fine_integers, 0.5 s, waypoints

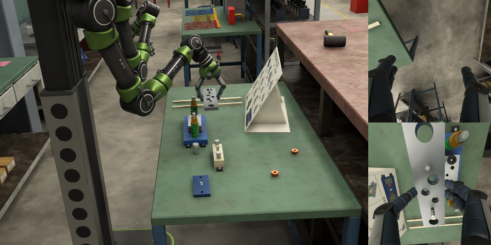R 447 130 165, -2 -1 -100, -100 0 2, 50, tips 0 -32 145, 12 35 147, -12 35 147. L 101 620 254, -6 15 -99, -91 39 12, 126, tips 0 75 145, 12 -74 147, -12 -74 147. Base. Camera 405 -1564 822, -4 91 -41, 100 2 -6
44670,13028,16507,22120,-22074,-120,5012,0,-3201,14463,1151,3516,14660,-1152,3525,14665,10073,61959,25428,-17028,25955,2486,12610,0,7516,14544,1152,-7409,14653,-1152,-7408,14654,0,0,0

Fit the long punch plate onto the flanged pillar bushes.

37857,13249,16168,22077,-22041,-189,3541,0,-607,13647,1152,1303,14146,-1151,1315,14156,10015,61945,25447,-17024,25945,2477,12610,0,7519,14542,1152,-7410,14652,-1152,-7410,14652,12,-1,-2
